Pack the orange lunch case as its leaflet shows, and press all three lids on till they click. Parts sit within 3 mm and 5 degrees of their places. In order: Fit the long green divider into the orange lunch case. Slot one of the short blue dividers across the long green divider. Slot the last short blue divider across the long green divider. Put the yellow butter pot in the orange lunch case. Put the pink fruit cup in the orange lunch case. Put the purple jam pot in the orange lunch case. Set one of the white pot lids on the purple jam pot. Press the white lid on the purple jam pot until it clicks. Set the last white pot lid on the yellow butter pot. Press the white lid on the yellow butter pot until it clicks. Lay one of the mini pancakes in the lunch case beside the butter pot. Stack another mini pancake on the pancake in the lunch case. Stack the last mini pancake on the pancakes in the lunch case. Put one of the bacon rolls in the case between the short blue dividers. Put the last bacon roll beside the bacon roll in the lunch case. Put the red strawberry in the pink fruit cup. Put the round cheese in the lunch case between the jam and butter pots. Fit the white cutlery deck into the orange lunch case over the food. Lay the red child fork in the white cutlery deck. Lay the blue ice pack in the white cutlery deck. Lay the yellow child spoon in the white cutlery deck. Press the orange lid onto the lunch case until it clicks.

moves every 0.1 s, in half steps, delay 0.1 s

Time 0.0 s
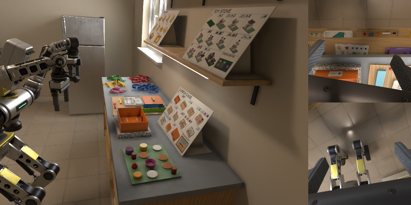C522 R396608484500600500503500400110e339574446 L381600573500600500497500600110e326568613

hold
R500496500 L500496500
R500488500e500488500 L500488500e500488500
R500476500e500474500 L500476500e500474500
R500464500e500462500 L500464500e500462500
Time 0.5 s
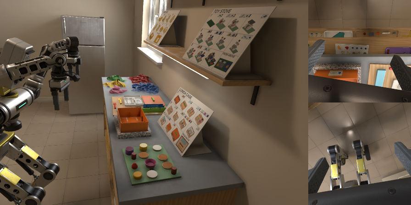C522 R396605484500600500503500400110e339571446 L381597573500600500497500600110e326566613

R500454500e501458502 L500454500e502458499
R500446500e501456504 L500446500e502456496
R500452500e500458503 L500452500e500458497
R500458500e500460500 L500458500e500460500
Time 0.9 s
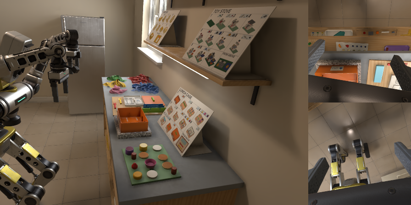C522 R396595484500600500503500400110e339562447 L381586573500600500497500600110e326557612

R500460500e500460500 L500460500e500460500
R500462500e499460498 L500462500e498460501
R500462500e500460500 L500462500e500460500
R500462500e500460497 L500462500e500460503
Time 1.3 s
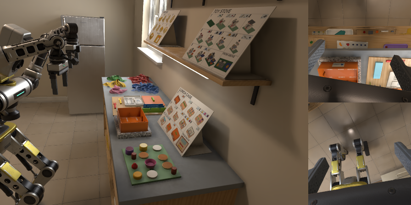C522 R396586484500600500503500400110e339553447 L381577573500600500497500600110e326548612

R500458500e500458500 L500458500e500458500
R500458500e500458500 L500458500e500458500
R500458500e500458500 L500458500e500458500
R500460500e500458500 L500458500e500458500
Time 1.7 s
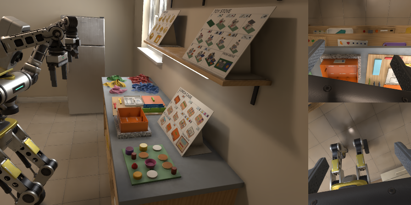C522 R396577484500600500503500400110e339544447 L381568573500600500497500600110e326539612

R500460500e500458500 L500460500e500458500
R500460500e500460500 L500460500e500458500
R500462500e500460497 L500462500e500460503
R500472500e499460496 L500470500e499460506
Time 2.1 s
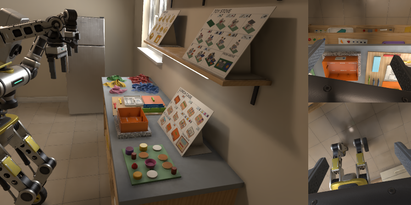C522 R396568484500600500503500400110e339535447 L381559573500600500497500600110e326530612

R500484500e499474496 L500484500e498472504
R500494500
hold
hold
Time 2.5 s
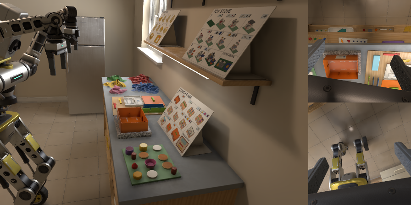C522 R396566484500600500503500400110e339532446 L381558573500600500497500600110e326526613

hold
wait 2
L502502503498496501500
L502506506498492501500e506508511
L503512510497486502500e512512519
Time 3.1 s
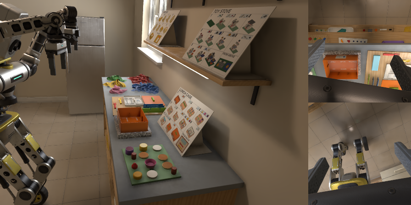C522 R396566484500600500503500400110e339532446 L381558573500600499495501600110e326527614

L504516515496482505500e513516523
L503520518495478506500e514520527
L504522522495472506500e516524533
L507526525495468506500e517530538
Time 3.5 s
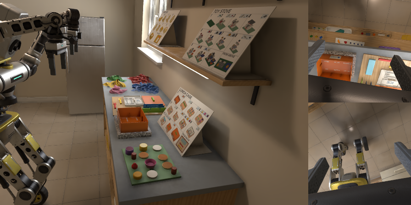C522 R396566484500600500503500400110e339532446 L382562576496600496480503598110e329531620

L506530528493462508500e517536542
L505534532493458511500e516542546
L504538538493452511500e514546550
L503542540495448509500e510552553
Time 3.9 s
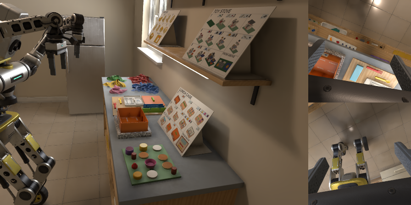C522 R396566484500600500503500400110e339532446 L383568583492599489452505587110e333540630

L503544543496444511500e508558552
L501546547495438514500e502560552
L501548550495434514500e498564552
L497550555497430515500e492570552
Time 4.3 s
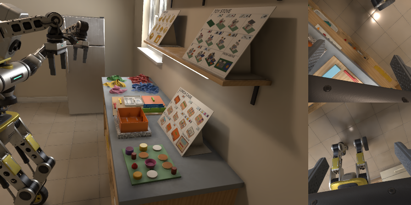C522 R396566484500600500503500400110e339532446 L383578593490598482418502558110e333553641

L494552558498426517500e482570549
L489554561498422517500e473570546
L486554564501420517500e466570544
L483554566501416517500e458568540
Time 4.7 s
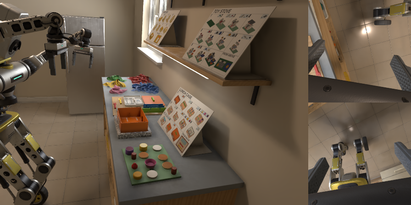C522 R396566484500600500503500400110e339532446 L382590606491596474400492505110e328569652

L479554567502414519500e451562535
L471552568505414519500e445558530
L467550569506414518500e443552524
L463546569506412518500e438548521
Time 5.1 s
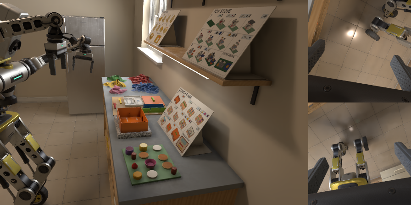C522 R396566484500600500503500400110e339532446 L376602620496596471419480445110e316582658

L459542567508412519500
L455538566509414518500
L452534562509418515500
L451528561511420514500
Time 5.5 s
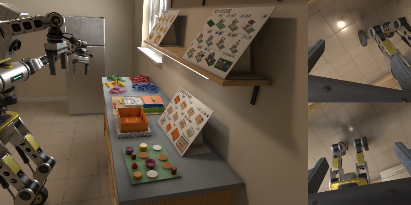C522 R396566484500600500503500400110e339532446 L367611635500597476473477407110e301589661

Re500500500 L449522558513424513500e438512498
L449518552514430512500e442506497
L450514546513434510500e445502494
L455510543512440509500e449500494
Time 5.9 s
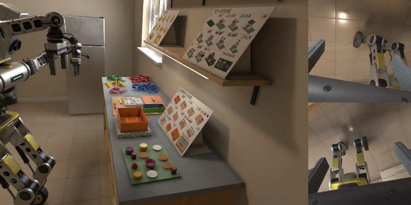C522 R396566484500600500503500400110e339532446 L356615647502599486529486405110e288591660

Re499500498 L457506539512446509500e455496492
L462504532512454506500e464496493
L467502526511462504500e469498493
Re500500500 L473500521508470504500e474494492
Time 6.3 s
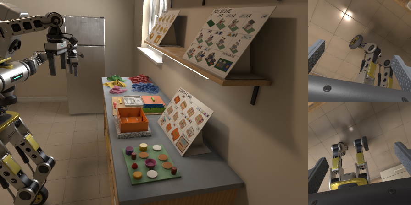C522 R396566484500600500503500400110e339531446 L347617655501600495563496423110e279591658

L479500516507476502500
L486500511506484501500
L494498505503492500500
hold
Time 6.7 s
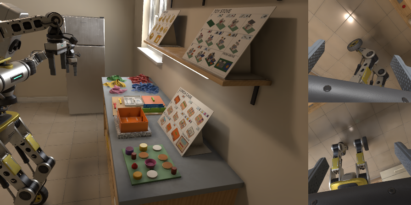C522 R396566484500600500503500400110e339532446 L343617658500600500575500434110e276590657

L500500500
hold
hold
B501500499
B508500491
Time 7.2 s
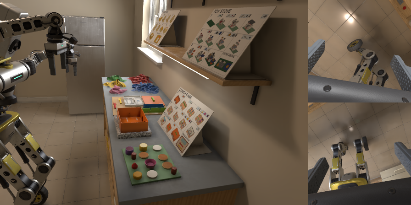C522 R396566484500600500503500400110e339532446 L343616658500600500575500434110e276590657

B518500479
L506500498 B530499466
R505502496 B541498454
B550497443
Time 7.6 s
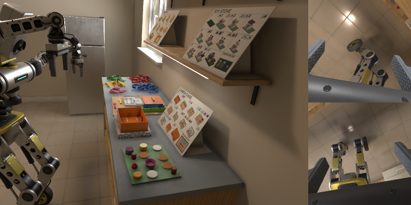C522 R403566474500600500494500400110e342532441 L366616652500600500568500427110e300590657

L503500498 B557497435
B562496429
B565496426
L502500499 B565495424
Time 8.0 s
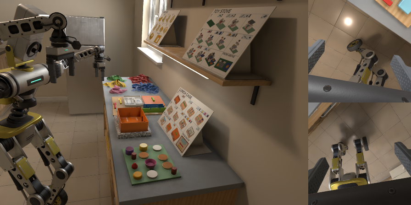C522 R416566450500600500473500404110e349532430 L417616631500600500551500414110e353590650

R499500498 B564495426
B561496430
B556497436
R498500501 B549497443
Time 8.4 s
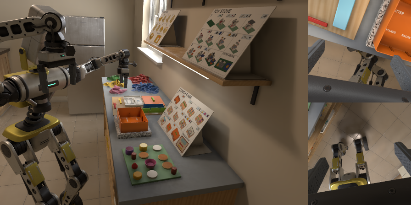C522 R422566423500600500453500412110e353532418 L462617600500600500532500405110e404590632

B540498453
L496498501 B529499466
R498498504 B518500479
L496500505 B507500491
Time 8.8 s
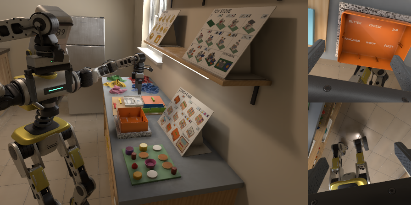C522 R423566408500600500444500417110e354532411 L483616580500600500521500402110e428590618

R500498503 L496500505
hold
hold
hold
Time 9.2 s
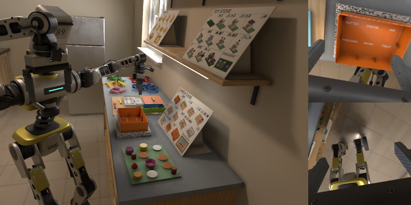C522 R423566408500600500443500418110e354532411 L482616580500600500521500402110e428590618

hold
hold
L512518521500500500492e485490504
L524540544e471474508
L533556565500500500492e472472506
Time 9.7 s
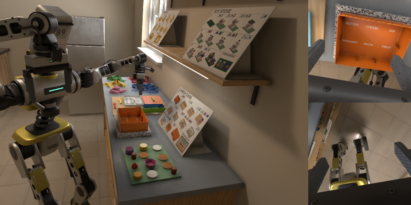C522 R423566408500600500443500418110e354532411 L484619583500600500521500402102e425587619

L540564578e482484503
L544570583500500500492e496496501
L545570584e504504499
L545570581502500499492e519504495
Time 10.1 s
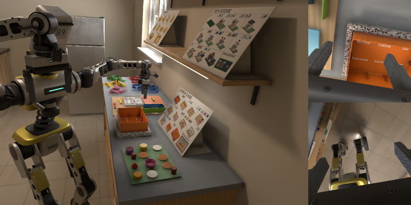C522 R423566408500600500443500418110e354532411 L493633599499600500521500402087e424585619

L545570581e525506493
L542570581500502500492e533508490
L543568578e540514487
L535556564502500499492
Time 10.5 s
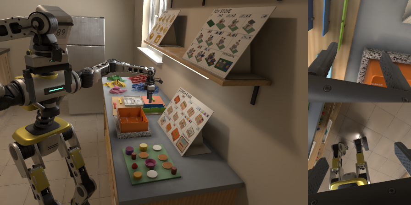C522 R423566408500600500443500418110e354532411 L502648617499600500521500402071e432587617

L527540545
L514520525500500497492
L505506506
L502500499500500500492
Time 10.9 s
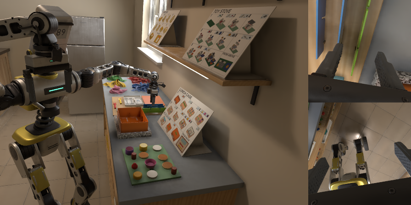C522 R423566408500600500443500418110e354531411 L506656626500600500521500402055e436588615

hold
L502500499500500500493
L500500500
hold
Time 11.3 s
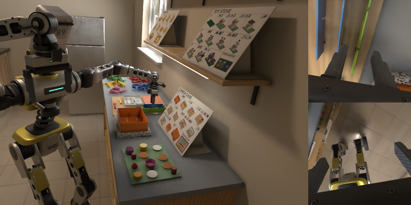C522 R423566408500600500443500418110e354532411 L506656626500600500521500402040e436588615

hold
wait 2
L518518504500500500492
L533536507
L532548505500500500492
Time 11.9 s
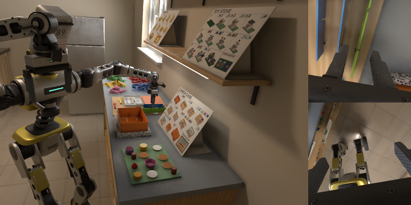C522 R423566408500600500443500418110e354531411 L509658626500600500521500402032e441589613

L521550504
L510542503
L503532500
L500516500
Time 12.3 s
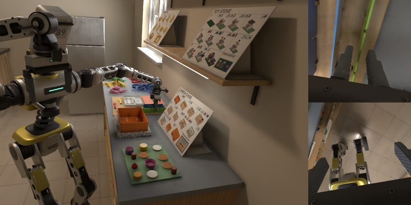C522 R423566408500600500443500418110e354531411 L513668627500600500521500402024e446591610

L500504500500498500492
hold
L500500500500500500493
hold
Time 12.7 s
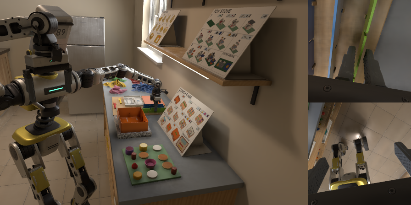C522 R423566408500600500443500418110e354532411 L513669627500600500522500402008e447591610

L500500500500500500497
hold
L500500500500500500497
hold
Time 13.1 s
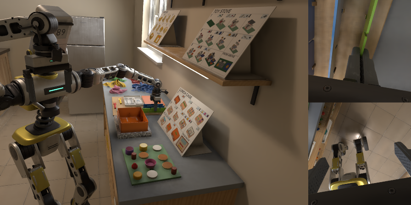C522 R423566408500600500443500418110e354532411 L513669627500600500521500402003e447591610

L500494500
L499470498
L494444495500504500500
L476430476500520500500
